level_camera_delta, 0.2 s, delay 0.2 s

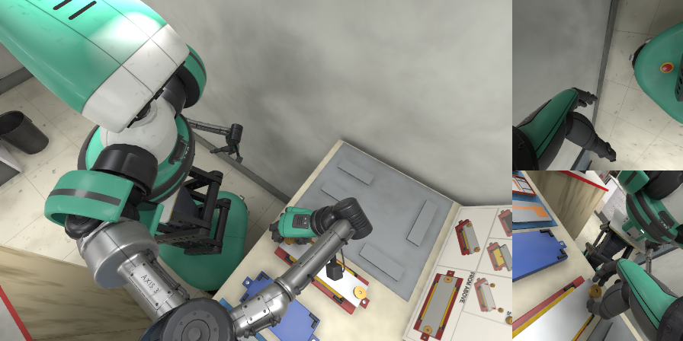R 65 660 176, 0 100 1, -97 0 25, 36, tips 15 21 124, 24 72 125, 6 72 125, -10 40 66, -21 39 59. L -203 969 679, -80 60 9, -57 -69 -44, 96, tips 15 12 123, 21 -106 124, 4 -106 125, -13 -107 122, -28 -104 102. Base. Camera 1574, -3 86 51, 100 4 0

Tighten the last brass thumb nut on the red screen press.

R500498500499458501499t500500500m500500500r500500500l500500500 L500500500 B500500500
